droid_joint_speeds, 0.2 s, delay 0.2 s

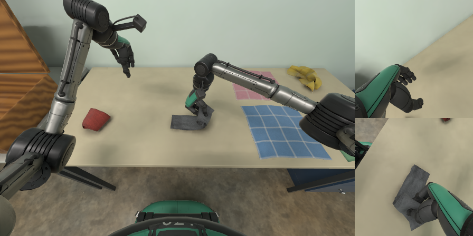R joints 75 29 -75 86 72 -89 -23, 494 -106 841, -13 -54 -83, 19 81 -56, 5, tips 16 31 125, 22 51 126, 4 51 126, -13 48 122, -28 49 110. L joints 54 21 -22 102 21 -103 27, 585 182 1005, 0 1 -100, -100 -6 0, 51, tips 15 -14 124, 21 -79 125, 4 -80 125, -12 -80 121, -27 -82 109. Torso joints 240. Base. Head 0 45. Camera 136 0 1284, 61 0 -79, 0 -100 0

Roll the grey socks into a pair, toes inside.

[0.11, -0.31, -0.19, -0.30, -0.12, -0.27, -0.02, 1.00, 0.000, 0.000, 0.000, 0.000, 0.000, 0.000, 0.000, 0.000, 0.000, 0.000, 0.000, 0.000, 0.000, 0.000, 0.000, 0.00, 0.00, 0.00, 0.00, 0.00, 0.00, 0.00, 0.47, 0.000, 0.000, 0.000, 0.000, 0.000, 0.000, 0.000, 0.000, 0.000, 0.000, 0.000, 0.000, 0.000, 0.000, 0.000, 0.000, 0.000, 0.000, 0.00, 0.00, 0.00]
